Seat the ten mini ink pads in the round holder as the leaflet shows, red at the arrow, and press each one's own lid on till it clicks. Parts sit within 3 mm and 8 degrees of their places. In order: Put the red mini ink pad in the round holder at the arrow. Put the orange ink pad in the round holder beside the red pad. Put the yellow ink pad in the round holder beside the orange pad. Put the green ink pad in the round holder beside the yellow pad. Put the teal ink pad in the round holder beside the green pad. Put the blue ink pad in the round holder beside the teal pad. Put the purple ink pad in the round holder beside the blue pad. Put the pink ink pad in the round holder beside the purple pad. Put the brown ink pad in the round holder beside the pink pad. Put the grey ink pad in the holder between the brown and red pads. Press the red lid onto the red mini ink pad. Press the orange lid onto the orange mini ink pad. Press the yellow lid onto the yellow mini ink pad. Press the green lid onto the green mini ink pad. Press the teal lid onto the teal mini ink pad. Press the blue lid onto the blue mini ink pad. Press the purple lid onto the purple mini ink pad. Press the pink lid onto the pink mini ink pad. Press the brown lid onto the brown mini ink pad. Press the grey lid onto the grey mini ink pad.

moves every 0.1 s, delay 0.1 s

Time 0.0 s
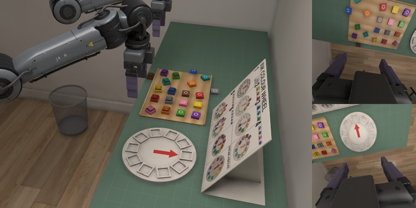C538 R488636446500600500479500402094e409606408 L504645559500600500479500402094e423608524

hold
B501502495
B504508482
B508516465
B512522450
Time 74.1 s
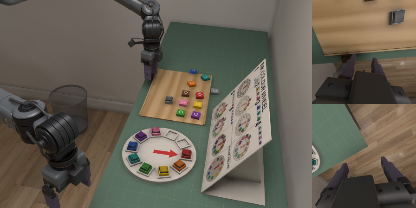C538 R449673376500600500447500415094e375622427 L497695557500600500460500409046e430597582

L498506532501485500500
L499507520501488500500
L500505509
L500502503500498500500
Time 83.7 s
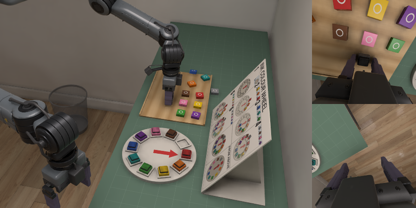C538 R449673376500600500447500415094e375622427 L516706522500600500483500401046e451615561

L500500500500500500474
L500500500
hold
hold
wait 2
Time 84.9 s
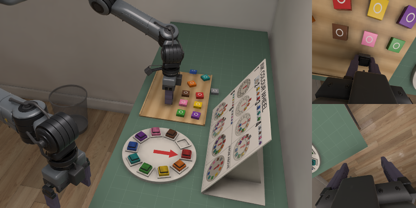C538 R449673376500600500447500415094e375622427 L516704522500600500483500401031e450615561

L502474485500508500500
L504474470500515500500
L507482459500518501500
L508491452500519501500
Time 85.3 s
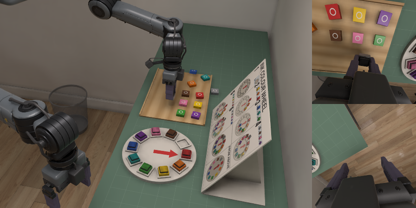C538 R449673376500600500447500415094e375622427 L518694510500600500465500406031e454618552

L508497449501519500500
L507499449500519500500
L508500449500519500500
L508500449500519500500
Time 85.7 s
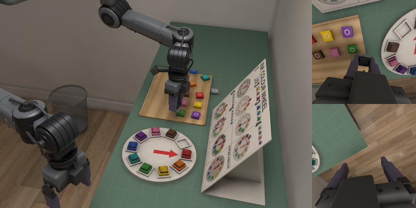C538 R449673376500600500447500415094e375622427 L522693488500600500439500421031e466620540

L508501449500519500500
L507502450499518500500
L507505454499518500500
L506509461500518500500
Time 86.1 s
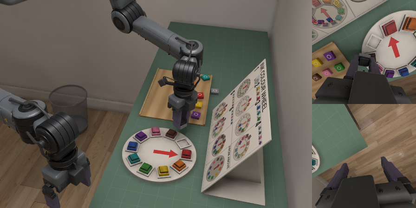C538 R449673376500600500447500415094e375622427 L525695466500600500419500441031e479618528

L504512474500516500500
L502513486499512500500
L501508495499506500500
hold
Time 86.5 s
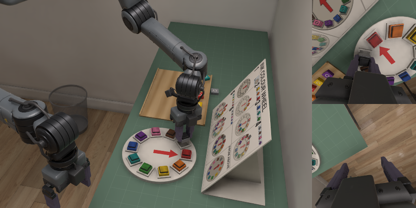C538 R449673376500600500447500415094e375622427 L527699459500600500410500456031e486616524

L500500500
hold
L499501500
L499505500
L500509500
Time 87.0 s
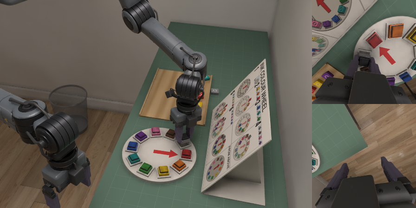C538 R449673376500600500447500415094e375622427 L526700458500600500410500456031e486616524

L501509500
L501508501
L500506500
L500505500
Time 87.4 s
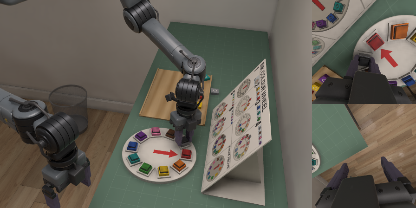C538 R449673376500600500447500415094e375622427 L527704458500600500410500456031e487615524

hold
hold
hold
L499501500500500500515
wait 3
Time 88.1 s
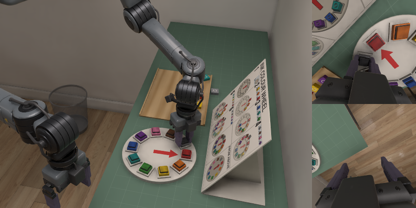C538 R449673376500600500447500415094e375622427 L527704458500600500410500456031e487615524

hold
L500500500
hold
hold
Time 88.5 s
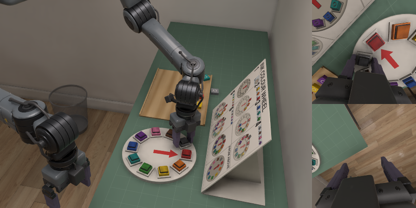C538 R449673376500600500447500415094e375622427 L526705459500600500410500456046e487615524

hold
hold
L500490500
L501480504500499500500
L506479518500492500500
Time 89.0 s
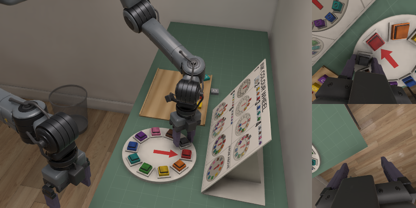C538 R449673376500600500447500415094e375622427 L526701459500600500410500456046e486616525

L511483534500485500500
L514490545501482500500
L515496548501481500500
L515499547500481500500
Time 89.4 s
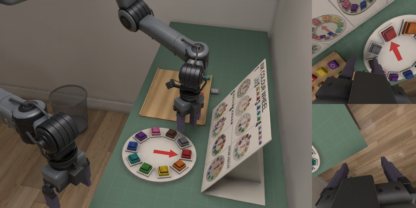C538 R449673376500600500447500415094e375622427 L531695474500600500422500438046e480617534

L515500548500481500500e495498524
L515501548500481500500
L515500548500481500500
L514500547500481500500
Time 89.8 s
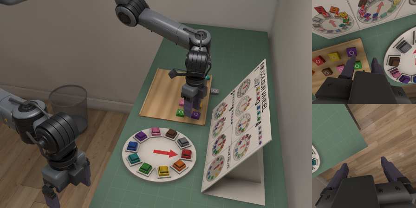C538 R449673376500600500447500415094e375622427 L538695495500600500443500418046e477616544

L515500547500481500500
L515501548500481500500
L515501547501481500500
L513503543501481500500
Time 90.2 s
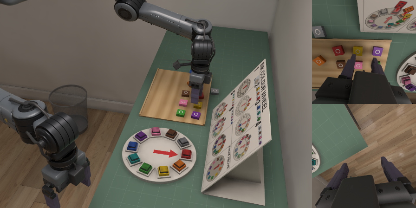C538 R449673376500600500447500415094e375622427 L544695516500600500470500405046e476614551

L512504537500482500500
L509506528500485500500
L506507518500488500500
L503504508
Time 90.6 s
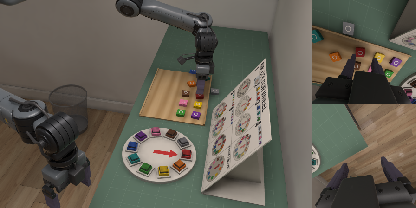C538 R449673376500600500447500415094e375622427 L548697531500600500495500400046e477613554

L501501502
hold
hold
L500512500500499500500
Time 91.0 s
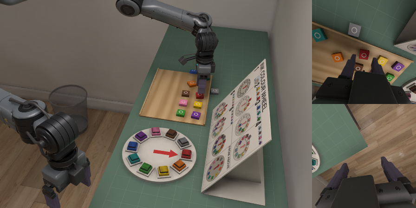C538 R449673376500600500447500415094e375622427 L549698532500600500498500400046e477613554

L500523500
L499522500
L500514500
L501507500
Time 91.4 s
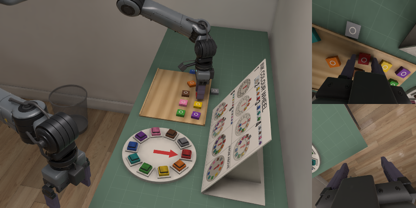C538 R449673376500600500447500415094e375622427 L549707532500600500499500400046e478613554

hold
hold
L500500499500500500474
hold
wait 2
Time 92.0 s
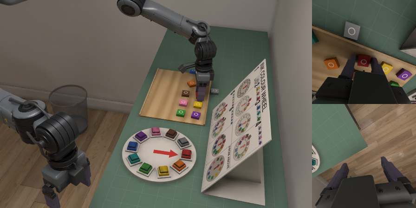C538 R449673376500600500447500415094e375622427 L549707532500600500499500400046e478613554

hold
hold
hold
hold
L499489500
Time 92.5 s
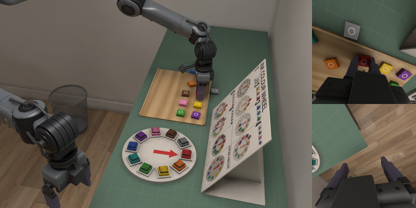C538 R449673376500600500447500415094e375622427 L549707532500600500499500400031e478613554

L499478497
L496474486500501500500
L493475471500502500500
L490483458500502500500
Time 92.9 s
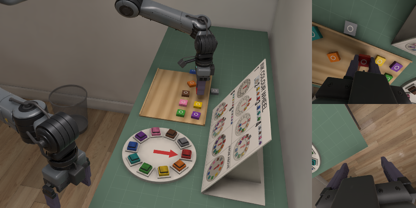C538 R449673376500600500447500415094e375622427 L547697526501600500497500400031e475615551

L488492451501503501500
L487497449500503501500
L488499448500503500500
L488500449500502500500
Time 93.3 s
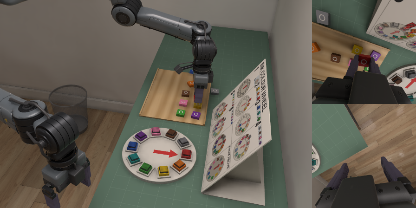C538 R449673376500600500447500415094e375622427 L542694504500600500493500400031e474618540

L488500449500502500500
L487500449499503500500
L487500449499503500500
L487500449500503500500
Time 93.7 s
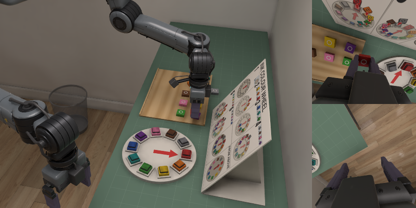C538 R449673376500600500447500415094e375622427 L537694481500600500489500401031e474620530

L488500449500503500500
L488500449500502500500
L488501450500502500500
L488502453499503500500
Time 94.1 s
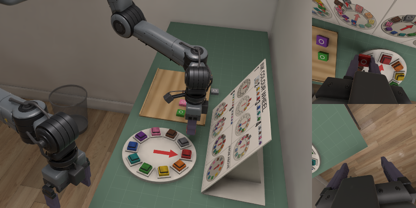C538 R449673376500600500447500415094e375622427 L532695458500600500486500401031e477619519

L490504459499503500500e513494480
L492506471500502500500
L496507483500502500500
L498505492
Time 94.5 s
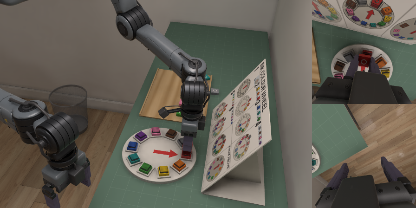C538 R449673376500600500447500415094e375622427 L529697445500600500482500402031e482616512

L499501497
hold
L500500500
L500501500
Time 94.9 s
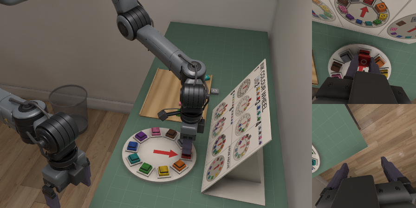C538 R449673376500600500447500415094e375622427 L528698444500600500482500402031e482616511

L500505500
L500508500
L500509500
L500508500
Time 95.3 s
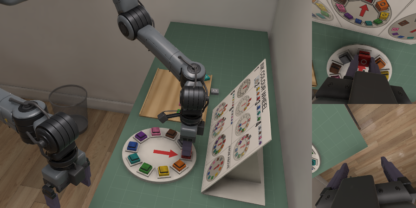C538 R449673376500600500447500415094e375622427 L528700444500600500482500402031e483616511

L500507500
L500506501
L500504500
L500504500
hold
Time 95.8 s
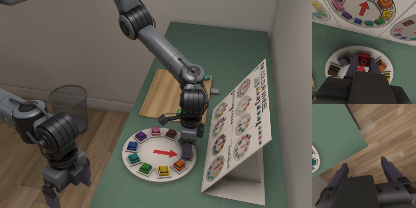C538 R449673376500600500447500415094e375622427 L528702444499600500482500402031e484615511

hold
L500500500
L500496500
L500496500
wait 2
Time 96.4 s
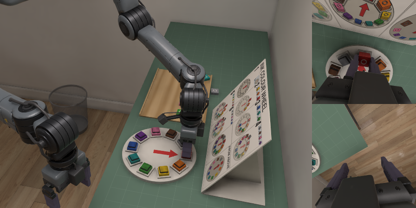C538 R449673376500600500447500415094e375622427 L529701444500600500482500402031e483616511

hold
hold
hold
L499499500
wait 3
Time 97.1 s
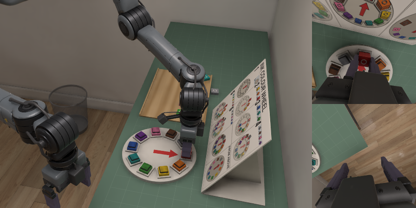C538 R449673376500600500447500415094e375622427 L528701444500600500482500402031e483616511

L500504500500500500515
L500506500
L499505500
hold
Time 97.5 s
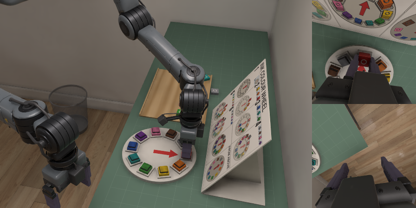C538 R449673376500600500447500415094e375622427 L528702444500600500482500402031e484616511

hold
hold
hold
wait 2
L500490501
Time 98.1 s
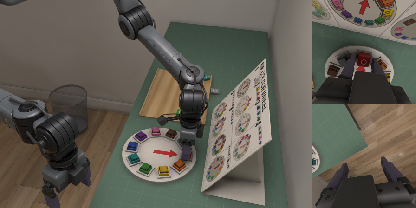C538 R449673376500600500447500415094e375622427 L528702444500600500482500402046e484616511

L501480507500499500500
L504482524500497500500
L506490542500494500500
L507496553501493500500
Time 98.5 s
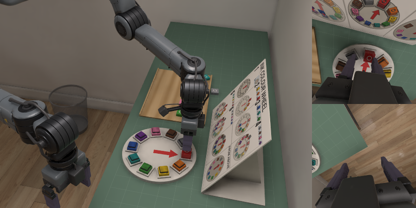C538 R449673376500600500447500415094e375622427 L530695454500600499486499401046e478619518

L507499555501493500500e485505529
L507500555500492500500e486503528
L508500555500492500500
L507501555501493500500
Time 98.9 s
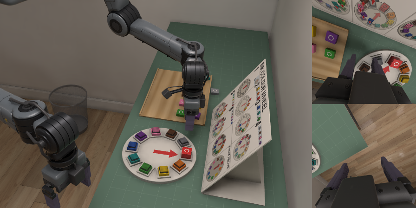C538 R449673376500600500447500415094e375622427 L533695478500600500498500400046e471621530

L507501554501493500500
L507500554500493500500
L508500555500493500500
L508500555500493500500e497497520
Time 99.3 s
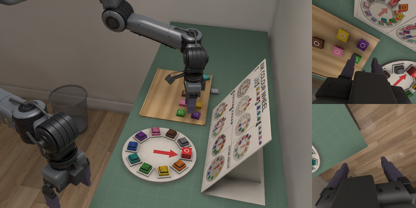C538 R449673376500600500447500415094e375622427 L535695502500600500509500400046e465620539

L508500554500493500500e499496521
L508500555501493500500e499495520
L507500554501492500500e500494520
L507501554500492500500
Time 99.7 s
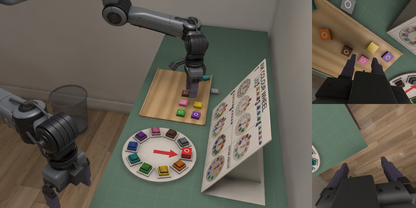C538 R449673376500600500447500415094e375622427 L539695526500600500520500402046e465618548

L508501553500493500500
L507502550500493500500
L506503544500493500500
L504506532500494500500
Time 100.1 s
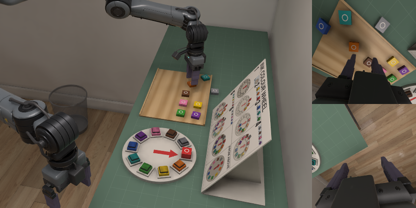C538 R449673376500600500447500415094e375622427 L541696548500600500531500405046e466615557

L502507520501496500500
L501505509501498500500
L500502502500499500500
hold
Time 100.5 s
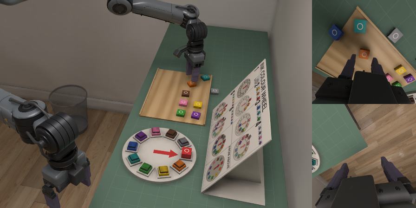C538 R449673376500600500447500415094e375622427 L542698554500600500534500406046e467614559

hold
L501512499
L502522499
L501521500
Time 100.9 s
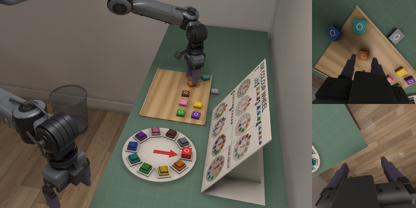C538 R449673376500600500447500415094e375622427 L542703554500600500535500406046e468614559

L500514501
L500508501
hold
hold
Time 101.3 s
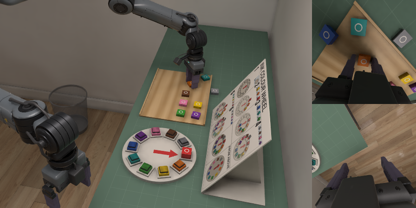C538 R449673376500600500447500415094e375622427 L543707554500600500535500406046e469613559

L500499500500500500474
hold
hold
hold
L500501500
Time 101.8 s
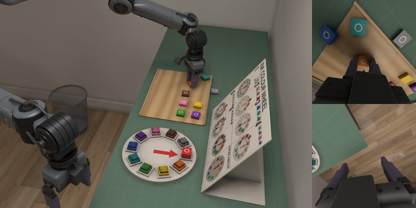C538 R449673376500600500447500415094e375622427 L543707554500600500535500406032e469613559

hold
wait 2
L500490499
L499479497500501500500
L497474485500505500500
